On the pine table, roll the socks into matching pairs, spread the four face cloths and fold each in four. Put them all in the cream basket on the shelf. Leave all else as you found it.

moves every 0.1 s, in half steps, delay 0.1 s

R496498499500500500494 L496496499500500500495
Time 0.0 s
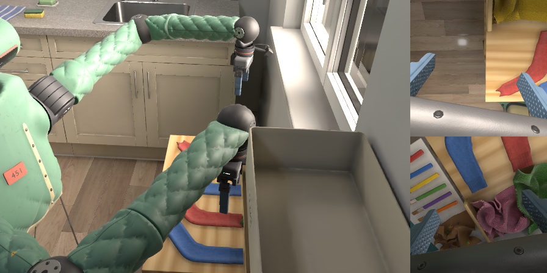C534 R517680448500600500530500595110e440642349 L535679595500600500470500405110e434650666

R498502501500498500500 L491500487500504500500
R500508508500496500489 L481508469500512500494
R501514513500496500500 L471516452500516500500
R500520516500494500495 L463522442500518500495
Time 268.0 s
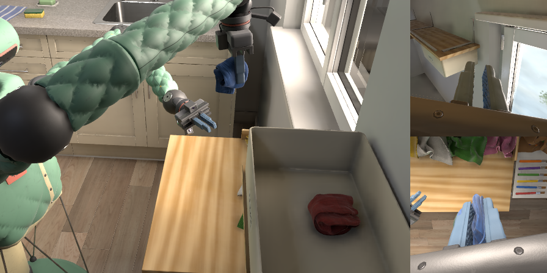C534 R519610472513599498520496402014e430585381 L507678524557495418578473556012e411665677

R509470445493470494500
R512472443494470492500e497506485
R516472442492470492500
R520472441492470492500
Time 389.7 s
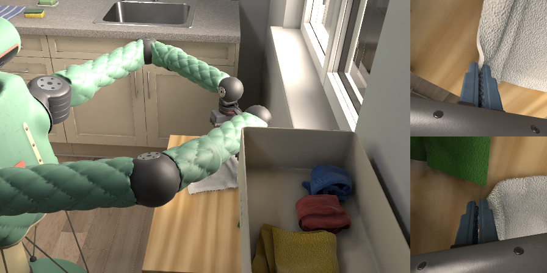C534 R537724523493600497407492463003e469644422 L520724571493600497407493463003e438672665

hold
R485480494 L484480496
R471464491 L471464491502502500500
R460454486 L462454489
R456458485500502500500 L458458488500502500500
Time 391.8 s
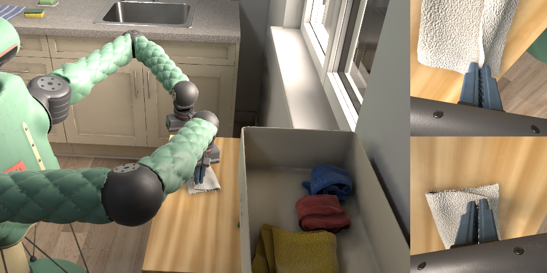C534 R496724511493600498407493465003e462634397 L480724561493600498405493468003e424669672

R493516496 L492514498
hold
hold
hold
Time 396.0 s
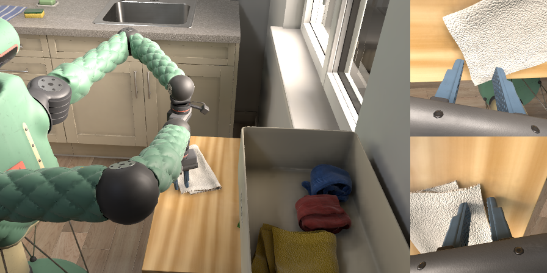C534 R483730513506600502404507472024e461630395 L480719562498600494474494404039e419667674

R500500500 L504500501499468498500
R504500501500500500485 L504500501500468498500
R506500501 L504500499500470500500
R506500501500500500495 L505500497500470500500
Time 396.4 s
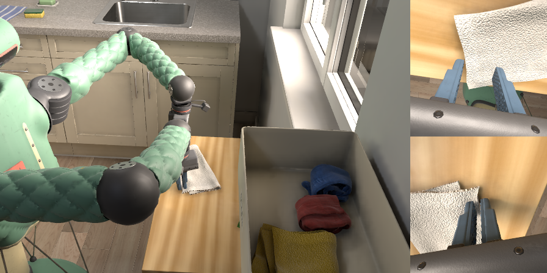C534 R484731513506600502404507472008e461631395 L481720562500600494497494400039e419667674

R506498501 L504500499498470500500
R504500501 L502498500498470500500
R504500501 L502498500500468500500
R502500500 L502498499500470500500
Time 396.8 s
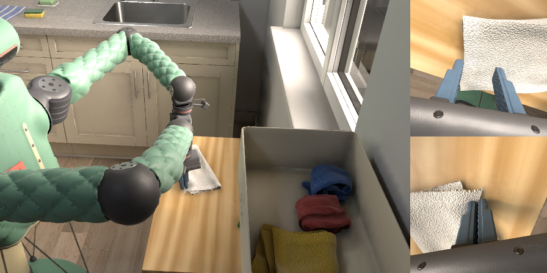C534 R485731514506600502404507472002e461631396 L483721562501600493519493402039e418667674

R502500500 L500498498500482500500
hold
hold
hold
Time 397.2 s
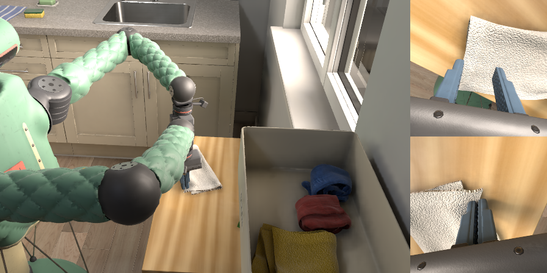C534 R486731514506600502404507472002e461632396 L483721562502600493532493406039e418667674

hold
hold
L500498500
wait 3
R502482499
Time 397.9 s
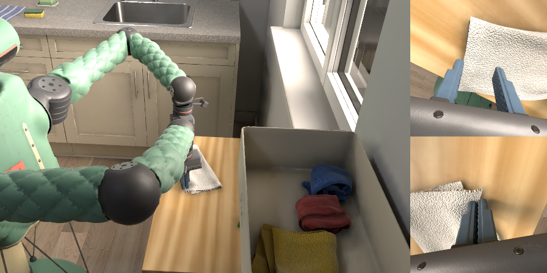C534 R486731514506600502404507472002e462632396 L483721562502600493532493406039e418667674

R509466498
R515458499
R517462498
R519468498
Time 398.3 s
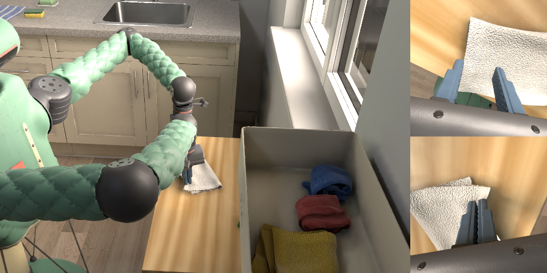C534 R489724514506600502404507472002e461629395 L483721562502600493532493406039e418667674

R521476499
R527486500
R527494500
R516498500
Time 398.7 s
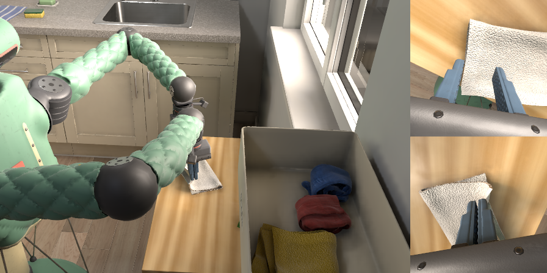C534 R494721514506600502404506472002e460628395 L483721562502600493532493406039e418667674

hold
R498498500
hold
hold
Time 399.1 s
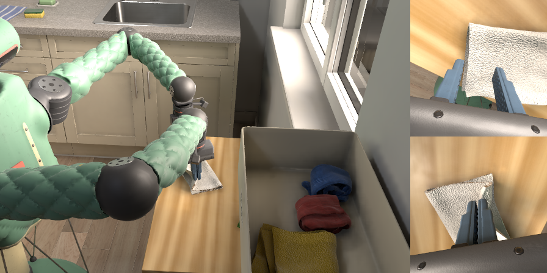C534 R496721514506600502404507472002e461629396 L483721562502600493532493406039e418667674

hold
R498498500
R498500500
hold
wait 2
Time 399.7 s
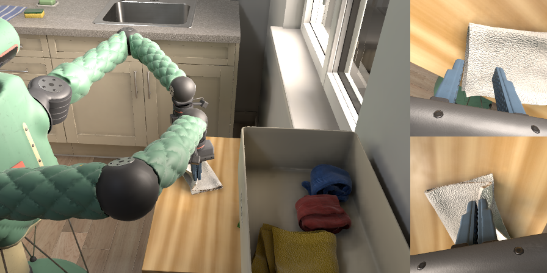C534 R496721514506600502404507472002e461629396 L483721562502600493532493406039e418667674

hold
hold
hold
hold
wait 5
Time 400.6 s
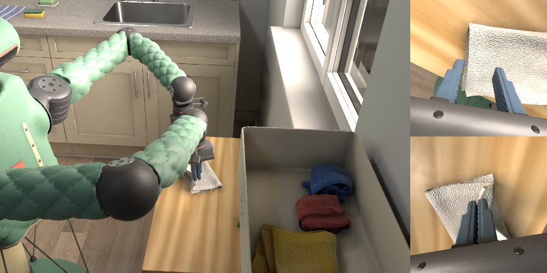C534 R496721514506600502404507472002e461629396 L483721562502600493532493406039e418667674

hold
hold
hold
hold
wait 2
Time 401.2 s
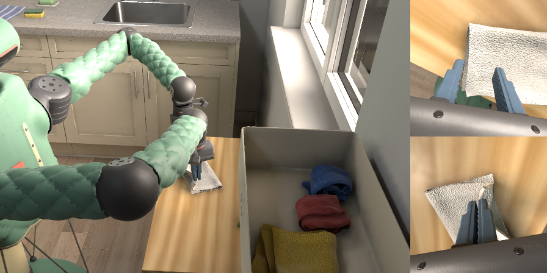C534 R496721514506600502404507472002e461629396 L483721562502600493532493406039e418667674

hold
hold
hold
hold
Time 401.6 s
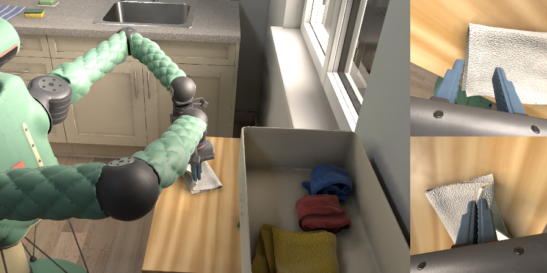C534 R496721514506600502404507472002e461629396 L483721562502600493532493406039e418667674

hold
hold
hold
hold
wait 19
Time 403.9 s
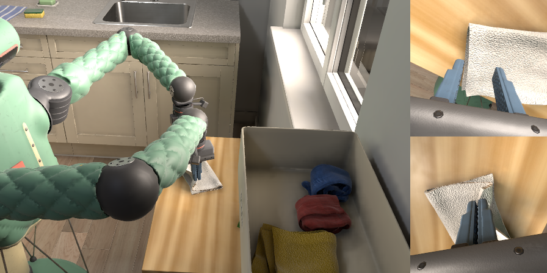C534 R496721514506600502404507472002e461629396 L483721562502600493532493406039e418667674

hold
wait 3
R512472503
R527450507
R538448511
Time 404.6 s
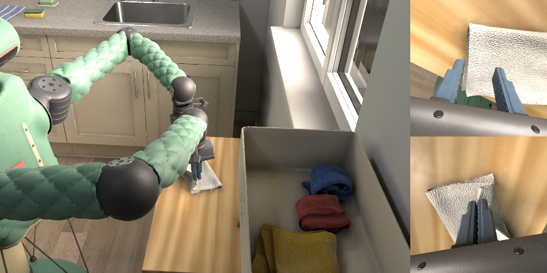C534 R497720514506600502404507472002e461628396 L483721562502600493532493406039e418667674

R540458514
R538466513
R531472510
R517484506
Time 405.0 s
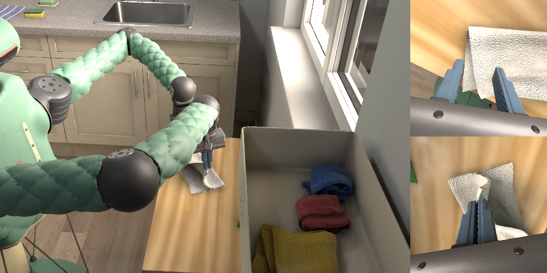C534 R505711517506600502404506472002e461626400 L483721562502600493532493406039e418667674

hold
R498496500
hold
hold
hold
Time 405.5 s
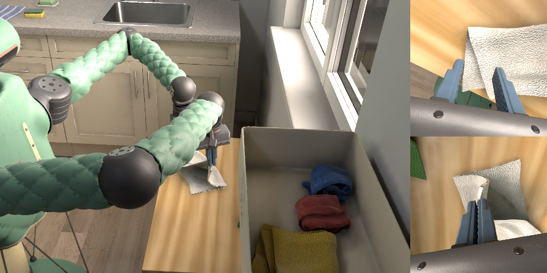C534 R507709518506600502404507472002e461626401 L483721562502600493532493406039e418667674

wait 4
L492498492502484500497
L486498482503468503496
L481500475503462505500
L478500474503462505500
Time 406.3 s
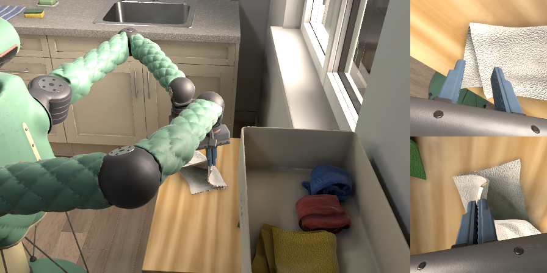C534 R507709518506600502404507472002e461626401 L482721560502600494542494410035e420668673

L474502471505462505500
L473502469505462505495
L473502467505462505500
L473502467505462505500
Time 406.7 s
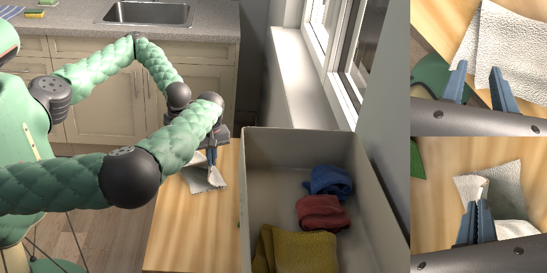C534 R507709518506600502404507472002e461626401 L478722555499600497565498424030e427670671

L477502470503462505500
L478502474503462505495
L480500479505462505500
L484498482505464505500
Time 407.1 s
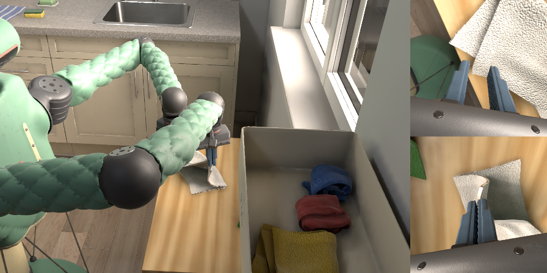C534 R507709518506600502404507472002e461626401 L473723549496600499584503445025e434673667

L490498489501478502500
hold
hold
hold
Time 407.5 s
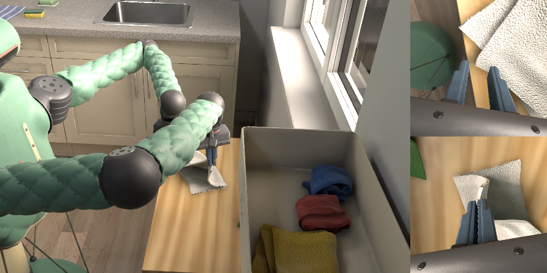C534 R507709518506600502404507472002e461626401 L471724547494600500592506461025e437675666

L499508498
L499518496
L501524496
L501522496
